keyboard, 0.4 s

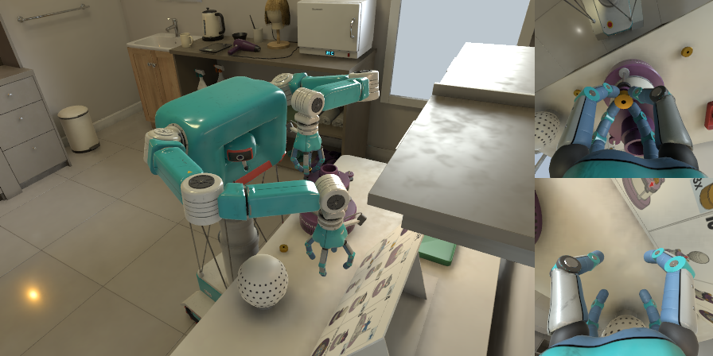R 115 721 697, 0 100 0, -43 0 -90, 74, tips 0 -43 123, 44 0 123, 0 44 123, -44 0 123. L 84 609 969, -1 100 -1, 21 1 98, 21, tips 0 17 123, 17 0 123, 0 -17 123, -17 0 123. Base. Camera 783, -3 55 84, 100 6 0

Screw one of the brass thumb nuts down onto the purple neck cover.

L> q42 z6 thumb 0 3 0 index 3 0 1 middle 0 -4 1 ring -3 0 1
